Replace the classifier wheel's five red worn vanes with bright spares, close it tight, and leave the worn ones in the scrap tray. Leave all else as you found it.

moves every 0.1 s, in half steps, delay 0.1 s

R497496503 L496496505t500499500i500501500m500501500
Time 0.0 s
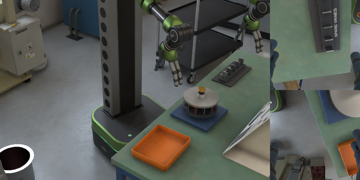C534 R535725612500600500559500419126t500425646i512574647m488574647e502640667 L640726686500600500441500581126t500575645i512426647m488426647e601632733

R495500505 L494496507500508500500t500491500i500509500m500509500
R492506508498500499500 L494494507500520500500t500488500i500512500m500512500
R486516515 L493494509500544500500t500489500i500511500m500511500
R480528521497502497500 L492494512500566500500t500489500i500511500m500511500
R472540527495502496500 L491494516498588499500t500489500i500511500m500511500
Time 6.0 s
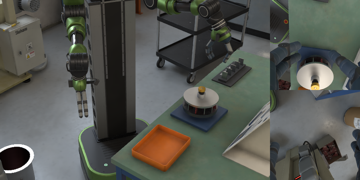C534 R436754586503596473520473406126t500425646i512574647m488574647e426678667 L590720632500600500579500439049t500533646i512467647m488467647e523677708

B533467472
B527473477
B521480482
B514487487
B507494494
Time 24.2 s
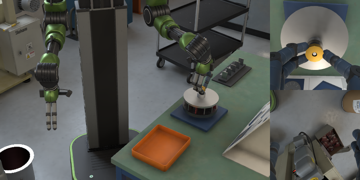C534 R415754571501596473511473404126t500425646i512574647m488574647e414678654 L573736603500600500567500574023t500521644i512480646m488482646e525678668

L498500501500580500500t500502500i500497500m500497500
L499500502500608500500
L499498502498618499500
L501498502498622499500
L500498500498622499500
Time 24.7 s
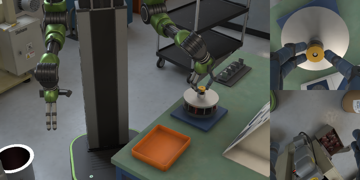C534 R415754571501596473511473404126t500425646i512574647m488574647e414678654 L573736602499600501596500528029t500524645i512477646m488479646e521678676

L500498500498622499500t500500499
L500498500496614499500t500498501i500503501m500501501
L502496501497580497500t500498500i500502500m500501500
L502498501497534497500t500487496i500510497m500509497
L499498502498474499500t500476489i500518493m500518493
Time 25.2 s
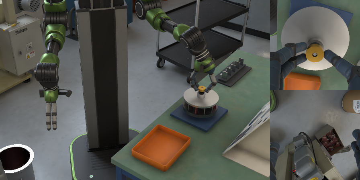C534 R415754571501596473511473404126t500425646i512574647m488574647e414678654 L573736602500600501584501446027t500524645i512478647m488479646e515677686

L499500504499424502500t500478491m500518494
L499498504500392500500
L499498504500378500500
L499498504501376498500t500480492
L499498504501374498500t500481492i500515495m500515495
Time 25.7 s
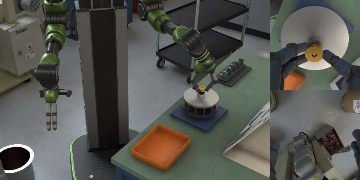C534 R415754571501596473511473404126t500425646i512574647m488574647e414678654 L573736602499600500600501492022t500520644i512481645m488482645e518678682

L497498503501376498500
L497498503502382499500t500486495i500510497m500511496
L498498501502416501500t500495499i500503499m500504499
L498498501502462501500t500501500i500499500m500499500
L498498501502526501500t500502500i500498500m500498500
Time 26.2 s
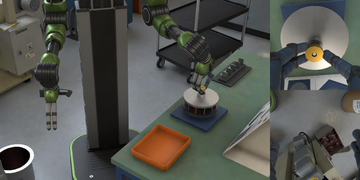C534 R415754571501596473511473404126t500425646i512574647m488574647e414678654 L573736603500600500572500570022t500521644i512481645m488482646e524678669

L499498502500576500500i500498500m500498500
L499498502500606500500
L499498502500618500500i500499500
L499498502501622498500
L500498500498622499500
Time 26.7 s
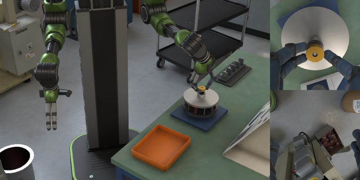C534 R415754571501596473511473404126t500425646i512574647m488574647e414678654 L573736602499600501598501519027t500524644i512479646m488480646e520678679

L500498500498622499500
L500498500496616499500t500503501i500502501m500500501
L502498501497580497500t500495499i500504499m500504499
L502498501497534497500t500482494i500514496m500514496
L501498502498472499500t500470486i500522491m500523490
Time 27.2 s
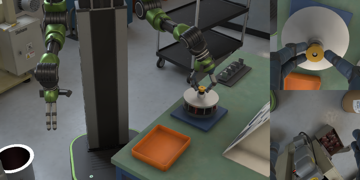C534 R415754571501596473511473404126t500425646i512574647m488574647e414678654 L573736602500600501584501446028t500524644i512479646m488480646e515677686

L499500502499424502500i500523491m500524490
L499498502500392500500t500475489i500521492m500523491
L499498504500380500500t500478491i500519493m500520493
L499498504499376498500t500480492i500517494m500518494
L499498504501376498500t500481493i500516495m500516494
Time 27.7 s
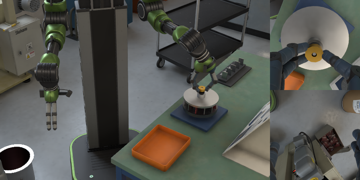C534 R415754571501596473511473404126t500425646i512574647m488574647e414678654 L573736602499600500600501492020t500520643i512482645m488482646e518678682

L499498502501376498500t500483493i500514495m500515494
L499498502502384501500t500487496i500510497m500511496
L499498502502418501500t500495499i500503499m500504499
L498498501502464501500t500501500i500499500m500499500
L498498501502526501500t500502500i500498500m500498500
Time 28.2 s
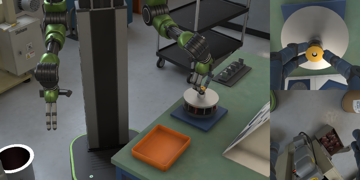C534 R415754571501596473511473404126t500425646i512574647m488574647e414678654 L573736603500600499572500570022t500521644i512482646m488482646e524678669

L499500502500576500500i500498500m500498500
L499500502500608500500
L499498502500618500500t500500499m500499500
L499498502500622500500
L499498502498622499500
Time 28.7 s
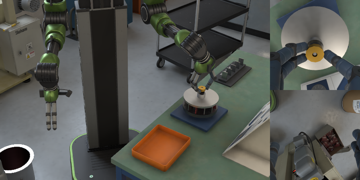C534 R415754571501596473511473404126t500425646i512574647m488574647e414678654 L573736602499600501598501519027t500523644i512479646m488480646e520678679

L500500500498622499500
L500498500497616497500t500504502i500499500
L502498501497582497500t500491499i500508498m500509498
L501498502497536497500t500478492i500518493m500519493
L501498502498472499500t500469485i500526489m500525489
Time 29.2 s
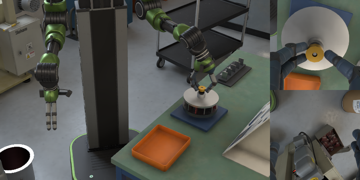C534 R415754571501596473511473404126t500425646i512574647m488574647e414678654 L573736602500600501584501446028t500525644i512479646m488480646e515677686

L499498502498422499500t500476488i500522491m500522490
L499498502500392500500t500477490i500521493m500521492
L499496502498380499500t500480491i500519493m500519493
L499496502500376500500t500481493i500518494m500517494
L499498502501376498500t500482493i500516494m500516494
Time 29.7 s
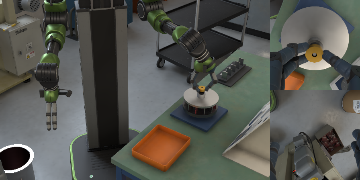C534 R415754571501596473511473404126t500425646i512574647m488574647e414678654 L573736602499600500600501501020t500520643i512482646m488483646e520678679

L499498502502376499500t500484494i500515495m500515494
L499498502501384498500t500488496i500511497m500510496
L499498502500418500500t500496499i500504499m500504499
L499498502502464501500t500501500i500499500m500499500
L499498502502526501500t500502500i500498500m500498500
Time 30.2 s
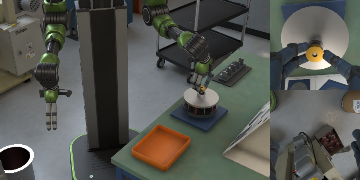C534 R415754571501596473511473404126t500425646i512574647m488574647e414678654 L573736603501600499572500570021t500521644i512482646m488483646e524678669

L499498502502576501500t500502500i500497500m500497500
L499498502500608500500m500498500
L499500502500618500500
L499498502498622499500
L499498502498622499500i500499500m500499500
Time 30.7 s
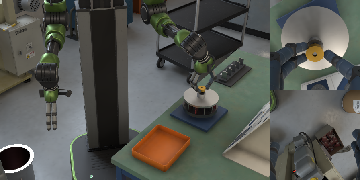C534 R415754571501596473511473404126t500425646i512574647m488574647e414678654 L573736602499600500596500528028t500524644i512478646m488480646e521678676

L499498502498622499500i500498500m500496500
L500498500499616498500t500499502i500502501m500500501
L502498501497582497500t500502501i500499500m500499500
L502498501497536497500t500490497i500509497m500510497
L499500502498472499500t500476490i500520493m500521493
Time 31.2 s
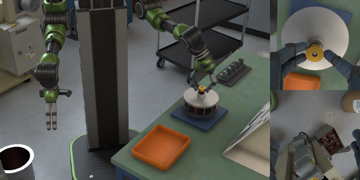C534 R415754571501596473511473404126t500425646i512574647m488574647e414678654 L573736602500600501583500444029t500524645i512478647m488479646e515677687

L499500502499424502500t500470486i500525490m500525490
L499498502499392502500t500475488i500522491m500521491
L501498502500380500500t500477490i500520493m500518493
L499498502501376498500t500479491i500518494m500516494
L499498502501376498500t500481492i500517494m500515494
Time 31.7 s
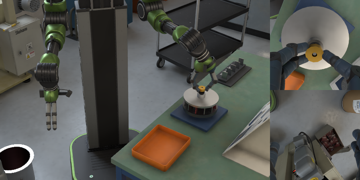C534 R415754571501596473511473404126t500425646i512574647m488574647e414678654 L573736602499600500600501492020t500520643i512481645m488484645e518678682

L499498502501376498500t500482493i500516495m500514495
L499498502501384498500t500483494i500515495m500513495
L499498502502418501500t500484494i500514495
L499498502502456501500t500485495m500512496
Li500513496
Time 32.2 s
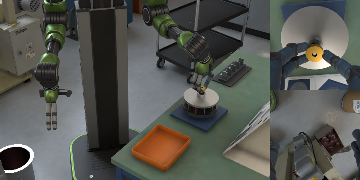C534 R415754571501596473511473404126t500425646i512574647m488574647e414678654 L573736603500600500569500572021t500520644i512481646m488483645e525678668

Lt500487496i500511497m500510497
Lt500491498i500508498m500507498
Lt500493498i500506498m500505498
Lt500498499i500502499m500502499
L499500502500508500500t500500499i500499500m500499500
L499500502500542500500t500502500i500498500m500498500
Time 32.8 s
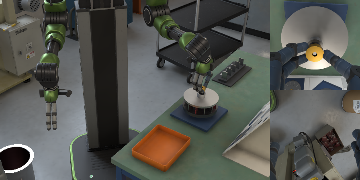C534 R415754571501596473511473404126t500425646i512574647m488574647e414678654 L573736603500600500568500574024t500522644i512480646m488482646e525678668

L499500502500580500500t500502500i500498500m500498500
L498500501500608500500
L499498502500618500500
L499498502498622499500
L499498502498622499500
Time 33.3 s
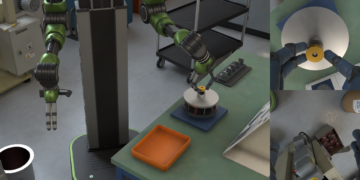C534 R415754571501596473511473404126t500425646i512574647m488574647e414678654 L573736602499600501599501510028t500524644i512478646m488480646e520678679

L500498500498622499500i500499500m500498500
L500498500497616497500t500499502i500502501m500500501
L502498499497582497500t500498502
L502498501497534497500t500497501
L499498502498472499500t500494498i500505498m500505498
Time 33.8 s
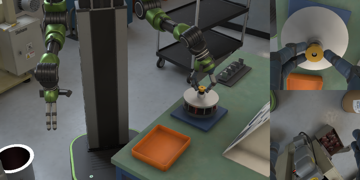C534 R415754571501596473511473404126t500425646i512574647m488574647e414678654 L573736602500600501583500444027t500523646i512479647m488480647e515677686

L499500504498424501500t500498500i500502500m500501500
L499500504499392502500t500499500i500502499
L501498502500380500500
L501498502501376498500
L499496502501376498500t500497500
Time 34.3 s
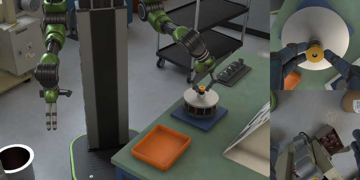C534 R415754571501596473511473404126t500425646i512574647m488574647e414678654 L573736603499600500599501511025t500522646i512480646m488480647e520678679

L500496500501378498500
L499498502502384501500t500502499i500496500m500496500
L499498502502418501500t500503499i500494500m500495500
L499498502502464501500t500503499
L498498501502528501500i500497500
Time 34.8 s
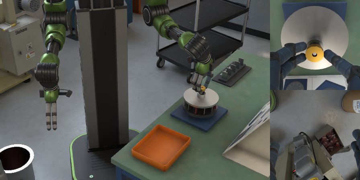C534 R415754571501596473511473404126t500425646i512574647m488574647e414678654 L573736603500600500569500572031t500525645i512476646m488477647e524678669

L499498502500578500500
L499498502500608500500
L499498502500620500500i500501500
L499498502500622500500
L499498502498624499500
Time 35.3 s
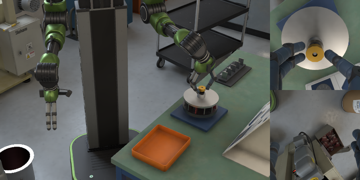C534 R415754571501596473511473404126t500425646i512574647m488574647e414678654 L573736602499600501598501519034t500526645i512475646m488475647e521678676

L500498500498622499500
L500498500497616497500t500496500i500504500m500505500
L502498501497582497500t500495500i500505500
L502498501497536497500t500499500i500501500m500501499
L501498502498472499500t500492498i500506499m500507498
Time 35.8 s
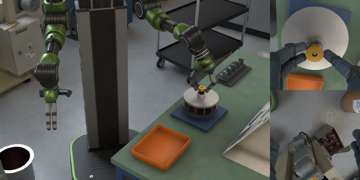C534 R415754571501596473511473404126t500425646i512574647m488574647e414678654 L573736602500600501583500444027t500522645i512478646m488479647e515677686

L499500502500422500500t500486495i500511497m500512496
L499500502500392500500t500482493i500514495m500515495
L499498502498380499500t500484494i500512496m500511497
L499498502498378499500t500487495i500510497m500509497
L499498502500376500500t500488496i500508498m500508498
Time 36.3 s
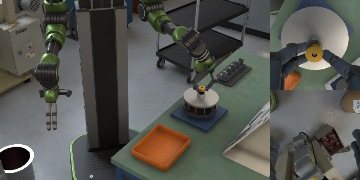C534 R415754571501596473511473404126t500425646i512574647m488574647e414678654 L573736602499600500600501501021t500520644i512481646m488482646e518678682

L499498502502376501500t500489497m500507498
L499498502502382499500t500492498i500506499m500505499
L499498502502418499500t500497499i500502499m500502499
L498498501502464501500t500501500i500499500m500499500
L498498499501526502500t500502500i500498500m500498500
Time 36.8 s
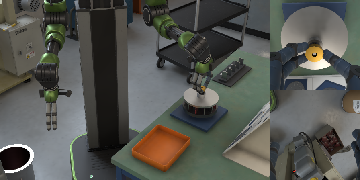C534 R415754571501596473511473404126t500425646i512574647m488574647e414678654 L573736603501600500569500572023t500521645i512480646m488481646e524678669

L500498500499576502500t500503500i500497500m500497500
L499498502500608500500
L499500502501620498500
L499498502499622498500
L499498502498622499500i500499500m500498500
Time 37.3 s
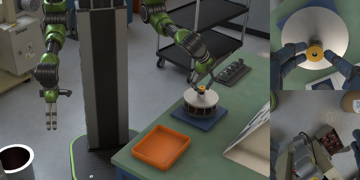C534 R415754571501596473511473404126t500425646i512574647m488574647e414678654 L573736602499600501598500519029t500524645i512477646m488479646e521678676

L499498502498622499500t500501500i500498500m500497500
L500498500498616499500t500497501i500503501m500502501
L502498501497580497500t500497500i500503500m500503500
L502498501497534497500t500486496i500511497m500511497
L499500502498472499500t500475488i500521492m500521492
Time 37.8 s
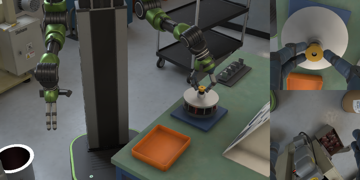C534 R415754571501596473511473404126t500425646i512574647m488574647e414678654 L573735602500600501583500444026t500522645i512478647m488479646e515677686

L499500502499424502500t500476489i500521492
L499498504500392500500t500483493i500515495m500513496
L499498504500380500500t500489496i500510497m500507498
L499498504501376498500t500489497
L499498504501376498500
